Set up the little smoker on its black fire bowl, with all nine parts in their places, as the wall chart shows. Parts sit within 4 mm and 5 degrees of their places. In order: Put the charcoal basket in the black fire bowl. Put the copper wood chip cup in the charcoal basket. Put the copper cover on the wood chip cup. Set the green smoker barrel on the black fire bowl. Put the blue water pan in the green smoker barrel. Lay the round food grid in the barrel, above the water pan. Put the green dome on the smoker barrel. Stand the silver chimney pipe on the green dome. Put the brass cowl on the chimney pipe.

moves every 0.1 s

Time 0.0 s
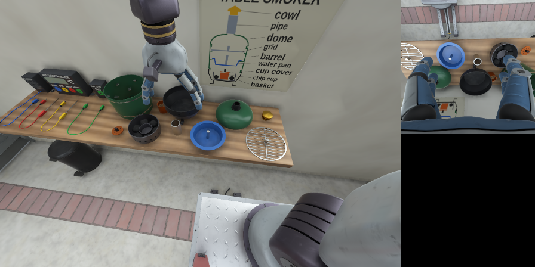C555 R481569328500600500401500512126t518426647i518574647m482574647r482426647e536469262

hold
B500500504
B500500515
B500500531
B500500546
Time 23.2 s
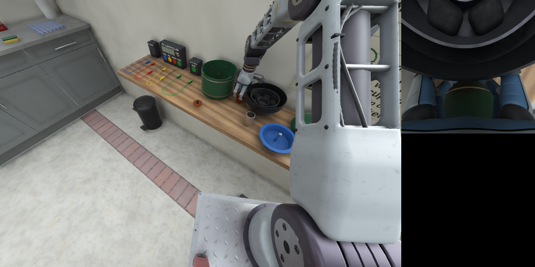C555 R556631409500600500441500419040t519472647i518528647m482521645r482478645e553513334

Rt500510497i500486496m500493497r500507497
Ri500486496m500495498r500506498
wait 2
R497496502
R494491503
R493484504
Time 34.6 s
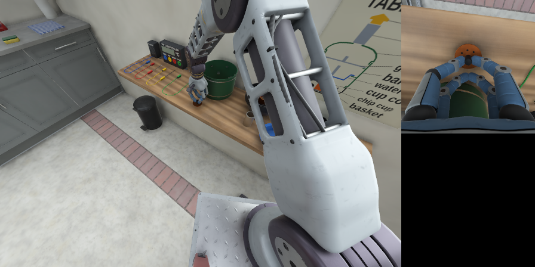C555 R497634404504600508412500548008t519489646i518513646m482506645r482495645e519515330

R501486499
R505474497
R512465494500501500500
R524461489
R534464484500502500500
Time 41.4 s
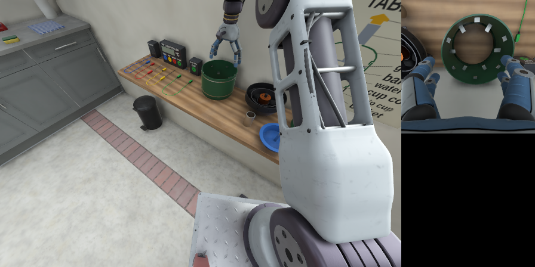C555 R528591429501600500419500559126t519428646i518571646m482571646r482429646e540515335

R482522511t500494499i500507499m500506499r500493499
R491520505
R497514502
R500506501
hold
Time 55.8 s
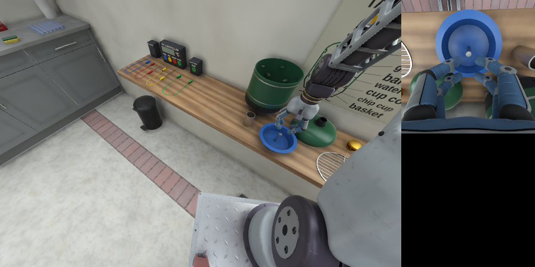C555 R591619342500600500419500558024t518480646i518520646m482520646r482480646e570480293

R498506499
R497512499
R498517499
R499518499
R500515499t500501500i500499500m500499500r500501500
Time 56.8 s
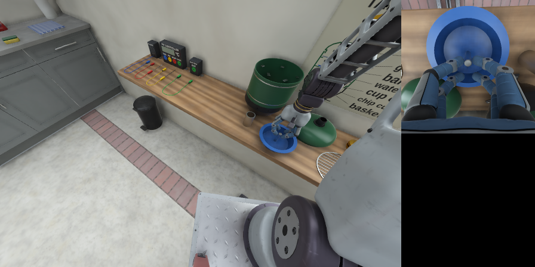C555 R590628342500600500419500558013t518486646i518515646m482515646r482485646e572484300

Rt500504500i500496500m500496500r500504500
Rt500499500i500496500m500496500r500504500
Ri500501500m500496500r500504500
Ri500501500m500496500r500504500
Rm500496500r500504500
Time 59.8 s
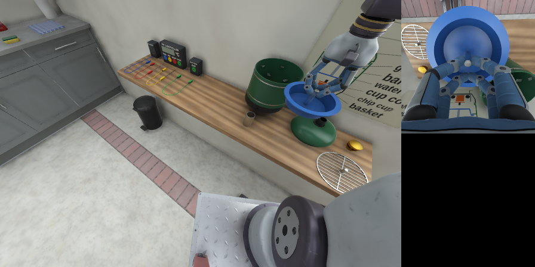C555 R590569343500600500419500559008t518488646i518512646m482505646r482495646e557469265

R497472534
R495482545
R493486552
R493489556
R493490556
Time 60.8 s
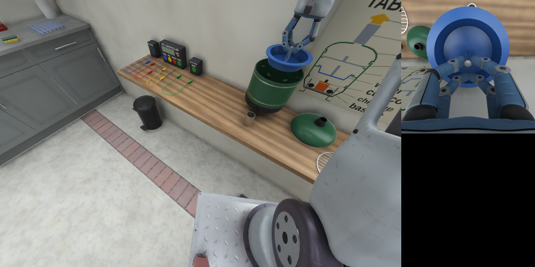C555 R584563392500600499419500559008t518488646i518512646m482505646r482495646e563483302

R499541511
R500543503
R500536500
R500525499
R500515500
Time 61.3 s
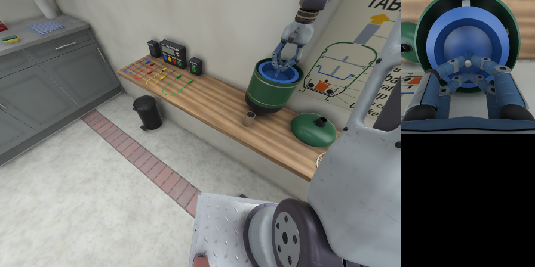C555 R584581394500600500419500559008t518488646i518512646m482505646r482495646e564487308

R500507500
hold
hold
hold
hold
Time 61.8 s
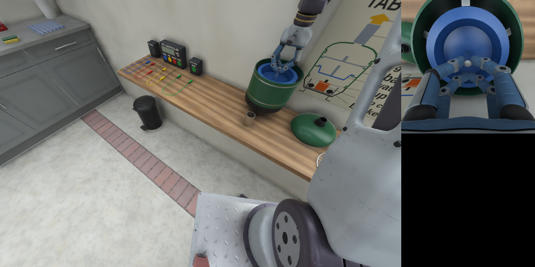C555 R584582394500600500419500559008t518488646i518512646m482505646r482495646e564488308

hold
hold
R500502500
R500506500
R500511500
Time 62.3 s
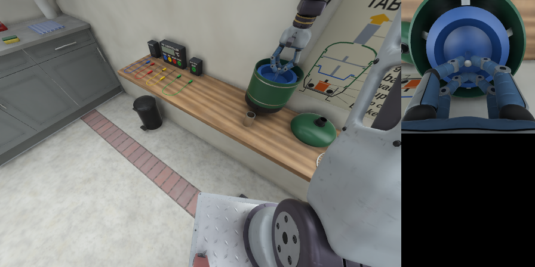C555 R584583394500600500419500559008t518488646i518512646m482505646r482495646e564488309

R499514500
R499515500
R500515500
R500515500
R500514500
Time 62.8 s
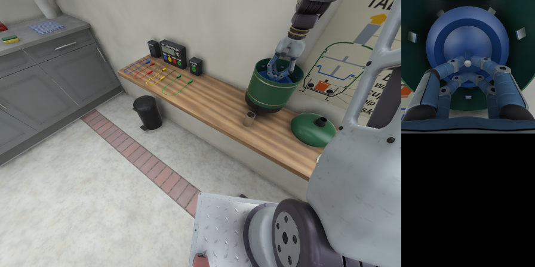C555 R584592394500600500419500559008t518488646i518512646m482505646r482495646e565490311

R500511500
R500508500
R500505500
R500503500
hold
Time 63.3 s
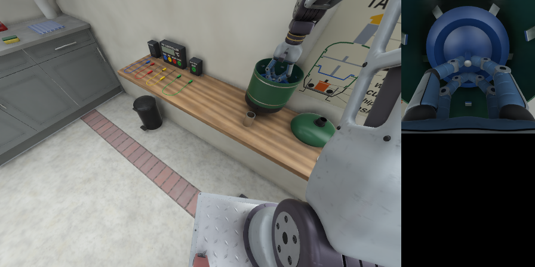C555 R584596394500600500419500559008t518488646i518512646m482505646r482495646e565491313

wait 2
R500501500t500509496i500486494m500485493r500515493
Rt500501500i500499500m500499500r500501500
Rt500499500i500501500m500501500r500499500
hold
Rt500499499i500500499m500500499r500500499
Ri500501499m500500499r500500499
Rt500495500i500505500m500504500r500496500
Rt500491500i500509500m500511500r500489500
Rt500493501i500507501m500512500r500488500
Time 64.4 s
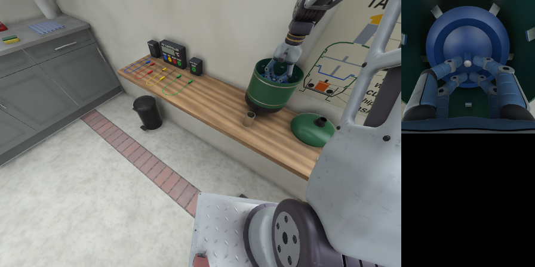C555 R584596394500600500419500559021t518481646i518518646m482511646r482489646e565491313

Rt500497501i500503501
R500499500
R500494500t500502500i500499500
R500487500
R500474500
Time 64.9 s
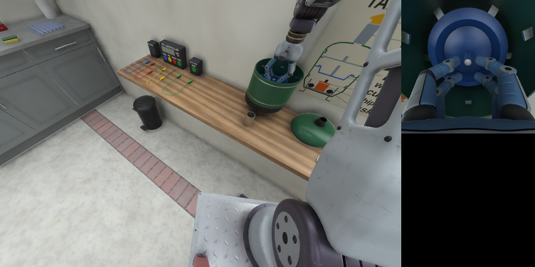C555 R584593394500600500419500559026t518479646i518521647m482520646r482480646e565491312

R500462500
R501454499
R503454496
R509463488
R515474479
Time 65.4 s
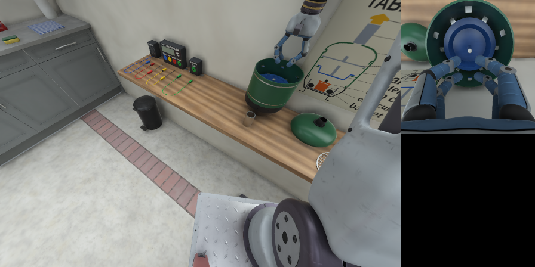C555 R585573392500600500419500559026t518479646i518521647m482520646r482480646e564485304

R523489468
R528500460
R532510456
R531515456
R531518457
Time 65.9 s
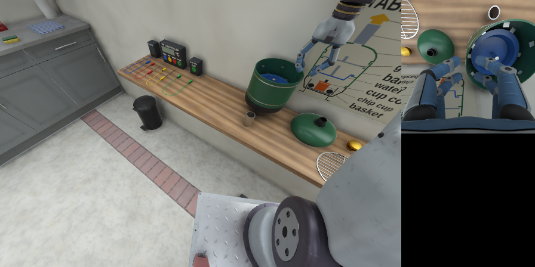C555 R599573372500600500419500559026t518480646i518521647m482520646r482480646e567478291

R530519458
R531520458
R531520457
R531520457
R530519457
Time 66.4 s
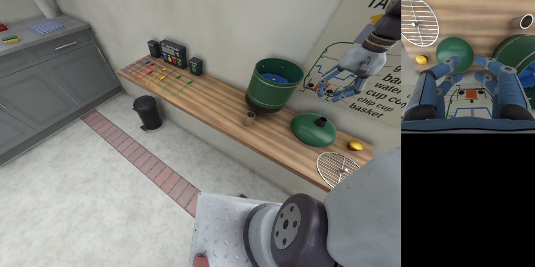C555 R615584350499600500419500558026t518480646i518521647m482520646r482480646e572475281

R530519457
R530520457
R530520457
R530521458
R530523458
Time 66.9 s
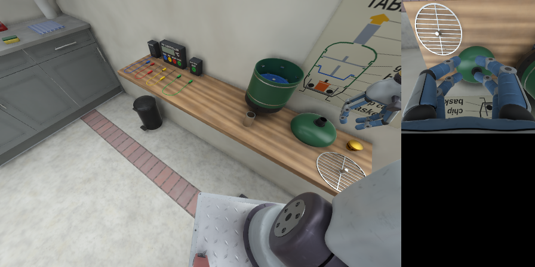C555 R631594327499600500419500558026t518480646i518521647m482520646r482480646e579475275

R529526459
R527530462
R524535466500501499500
R520541472
R515544478
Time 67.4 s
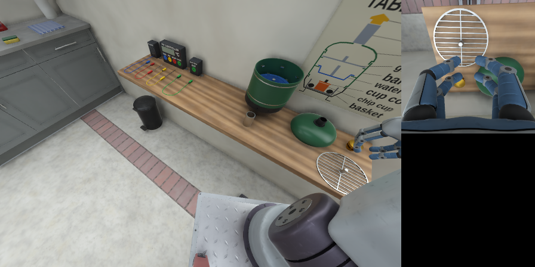C555 R644611309500600500419500559026t518480646i518521647m482520646r482480646e592480274

R510541486
R505534492
R502524497
R501515499
R500506500
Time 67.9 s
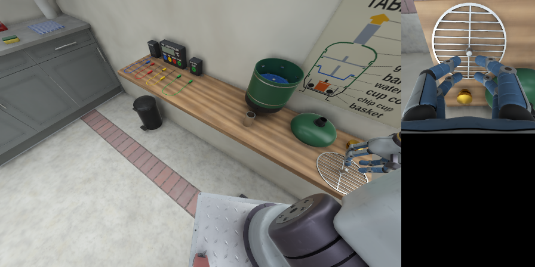C555 R647626305500600500419500559026t518480646i518521647m482520646r482480646e602486278

hold
R500500500
R500500500
hold
hold
R499503500
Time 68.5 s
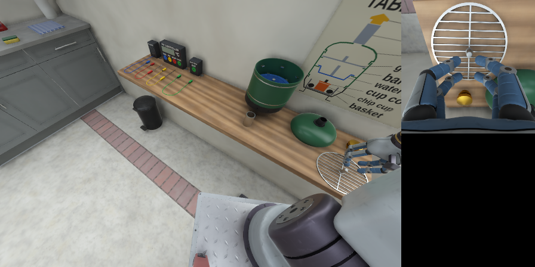C555 R647627305500600500419500559026t518480646i518521647m482520646r482480646e603487278

R498506500
R498512500
R497516500
R498517499
R499514499t500501500i500498500m500499500r500501500
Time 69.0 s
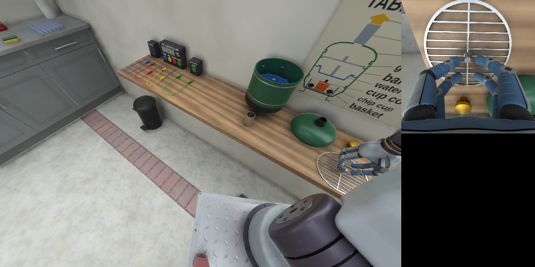C555 R646634305500600500419500559025t518480646i518521647m482520646r482480646e606490280

R500510499t500504500i500495500m500496500r500504500
R500507500t500504500
R500503500500499500500t500504500i500495500m500496500r500504500
Rt500504500i500495500m500496500r500504500
Rt500504500i500495500m500496500r500504500
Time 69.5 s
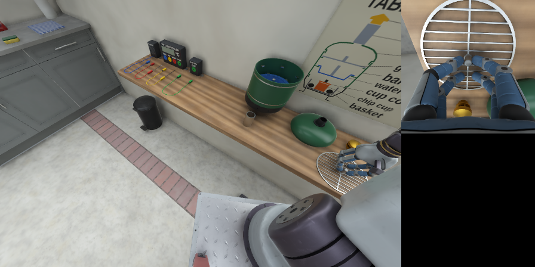C555 R646636305500600500419500558013t518486646i518515647m482515646r482485646e608492282

Rt500504500i500495500m500496500r500504500
Rt500504500i500500499m500496500r500504500
Rt500499500i500500499m500496500r500504500
Rm500496500r500504500
Rm500496500r500504500
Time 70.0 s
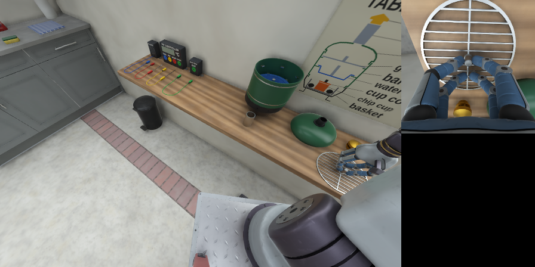C555 R646636305500600500419500558013t518486647i518515647m482509646r482491646e608492282

Rm500496500r500504500
Rt500501500m500498500r500502500
Rt500508497i500488496m500490495r500510495
Rt500515493i500478490m500480489r500520489
R500499500t500520490i500471485m500474484r500526484
R500493500i500473485
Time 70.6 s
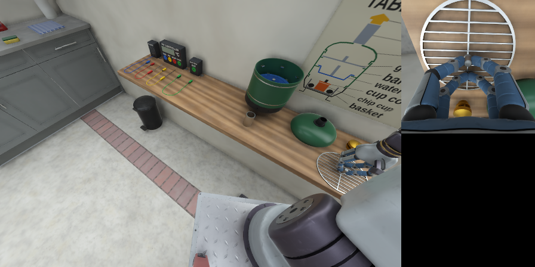C555 R646636305500600500419500558008t518488646i518512646m482505645r482495645e608492282

R500485500m500475485r500525485
R500472501
R499459502
R497448504
R495444506
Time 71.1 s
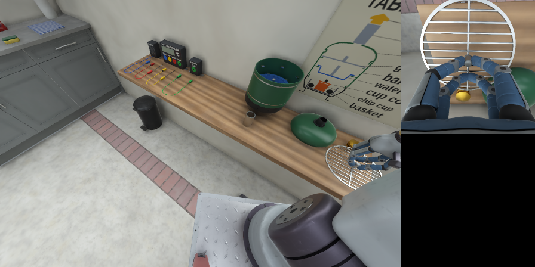C555 R645620305500600500419500558008t518488646i518512646m482505645r482495645e597483276

R493443509
R490444512
R485447517
R481451522
R476458529500500501500
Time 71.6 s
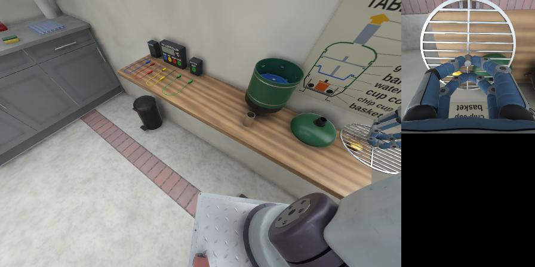C555 R639592313501600500419501558008t518488646i518512646m482505645r482495645e579473268

R472464534
R468474538
R465481541
R464486544
R465486545
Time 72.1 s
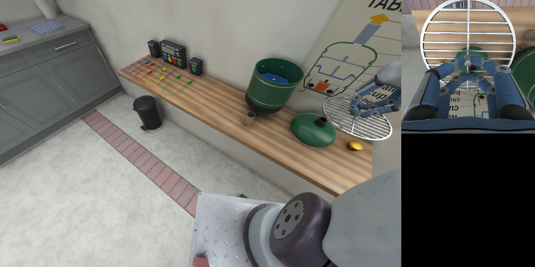C555 R622579332500600500419500559008t518488646i518512646m482505645r482495645e569471270

R466487545
R467487546
R468487546
R469487547
R471487548
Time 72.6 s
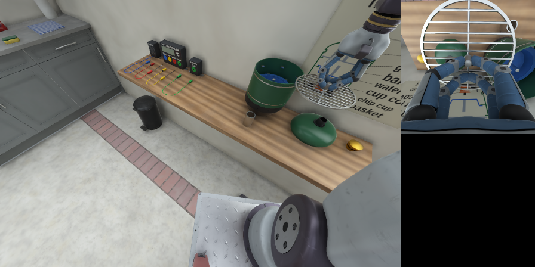C555 R607573354500600500419500559008t518488646i518512646m482505645r482495645e566473280

R472488549
R472489549
R472491549
R473496549
R475503546
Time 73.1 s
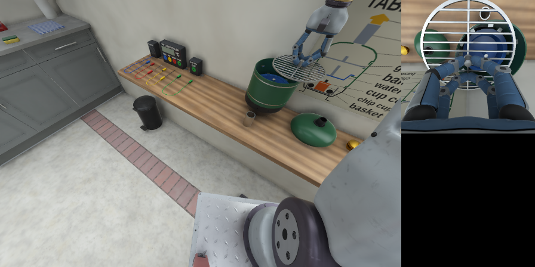C555 R591567382500600500419500559008t518488646i518512646m482505645r482495645e564480296

R480512537
R486518526
R492518513
R497513505
hold
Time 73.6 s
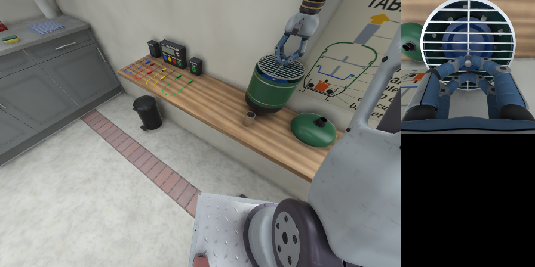C555 R584575394500600500419500559008t518488646i518512646m482505645r482495645e563486306

R500502500
hold
hold
hold
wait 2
R500502500
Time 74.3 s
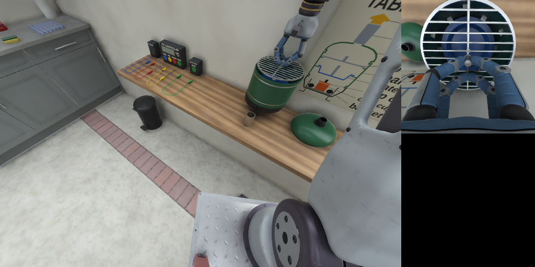C555 R584575394500600500419500559008t518488646i518512646m482505645r482495645e563486306

R500506500
R500510500
R500513500
R500513500
R500512500
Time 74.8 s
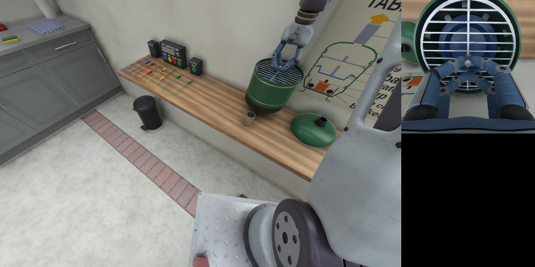C555 R584581394500600500419500559008t518488646i518512646m482505645r482495645e564487308

R500510500
R500508500
R500505500
R500503500
R500501500
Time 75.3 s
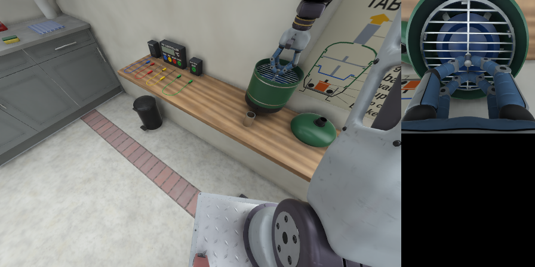C555 R584585394500600500419500559008t518488646i518512646m482505645r482495645e564488309

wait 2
R500501500t500514493i500479490m500481489r500520489
Rt500505498i500493497m500493497r500507497
Rt500499500i500501500m500501500r500499500
hold
Rt500499500
Rt500499500i500500499m500500499r500500499
Rt500497500i500502500m500502500r500498500
Rt500493500i500507500m500509500r500491500
Rt500493500i500508500m500512501r500488501
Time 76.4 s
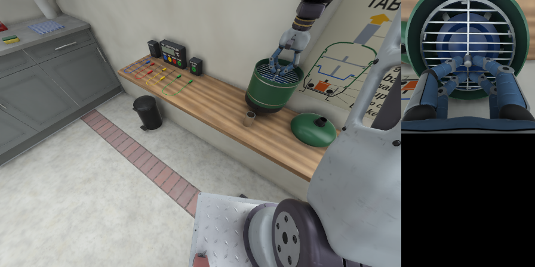C555 R584585394500600500419500559021t518481646i518518646m482512645r482488646e564488309

Rt500496500i500505500
R500499500i500501501m500506501r500494501
R500494500
R500486500t500498500i500502500m500504500r500496500
R501473499t500495500i500505500m500507500r500493500
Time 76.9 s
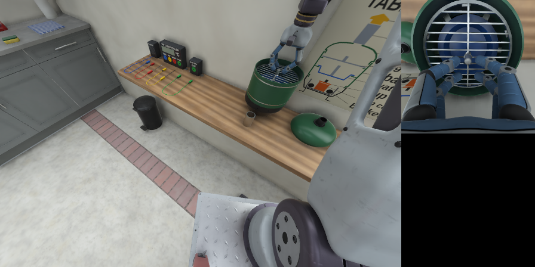C555 R584581394500600500419500559028t518478646i518522647m482521646r482479647e564488308

R503463497t500491501i500509500m500510500r500490500
R509464491t500491500i500509500m500510500r500490500
R517474483t500494500
R527489474
R534503467
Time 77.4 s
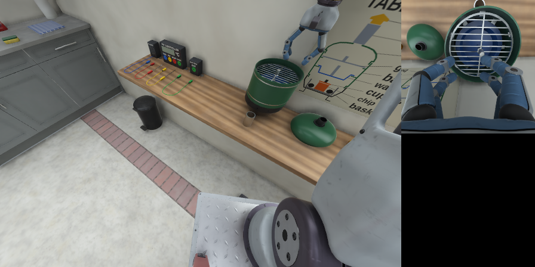C555 R592568385500600501419499559047t518468646i518531647m482532647r482468647e565482300

R539514464
R541519464
R543521466
R545522469
R547521473
